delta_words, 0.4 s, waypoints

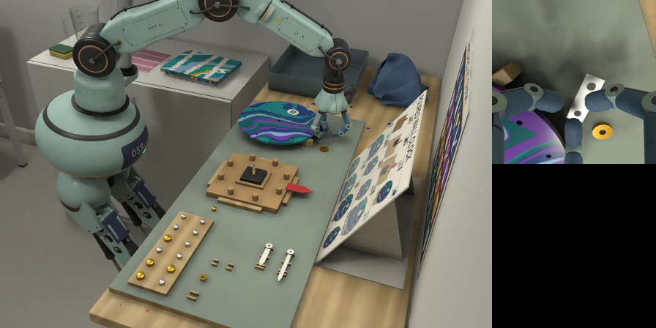R 257 804 1294, 0 100 0, 16 0 -99, 24, tips 0 -20 132, 18 10 133, -18 10 133. Base. Camera 836, 1 58 82, 100 -2 0

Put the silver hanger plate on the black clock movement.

R right 9 up 17 near 8 ccw 4 open 11t500494500i505503500m495503500 B500500500
